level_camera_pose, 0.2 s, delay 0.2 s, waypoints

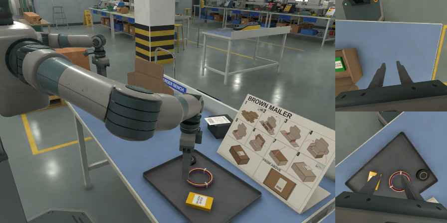R 79 598 759, 0 100 1, 19 -1 98, 75. L -395 542 1514, 0 100 -1, -69 1 73, 40. Base. Camera 684, 1 43 90, 100 -1 0
R520649440500600501519499598075 L401636629500600499431501573040 B500500500

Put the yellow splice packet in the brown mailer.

R530651418500600501533499594075 L401636629500600500431500573040 B500499500
